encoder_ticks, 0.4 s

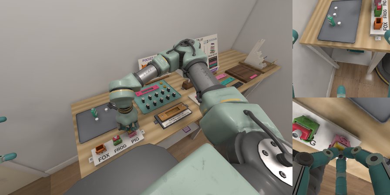R joints 96 31 -105 129 -122 94 -22, 368 -113 91, 0 -2 -100, 2 -100 2, 9, tips 0 -14 146, 11 6 147, -11 6 147. L joints 37 75 -29 111 -79 72 -143, 450 284 213, 28 -77 -57, -86 -47 21, 142, tips 0 82 147, 71 -41 147, -71 -41 147. Torso joints 341. Base. Camera 95 -40 577, 60 -36 -72, -51 -86 0
3139,2403,852,3511,658,3119,1796,9,0,-14,146,11,6,147,-11,6,147,2469,2906,1715,3309,1145,2870,416,142,0,82,147,71,-41,147,-71,-41,147,341,0,0,2048

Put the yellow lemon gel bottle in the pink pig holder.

3187,2300,848,3270,774,3091,1410,35,0,-26,146,23,13,147,-24,14,146,2470,2905,1714,3307,1145,2872,415,142,0,82,147,71,-41,147,-71,-41,147,341,0,0,2048
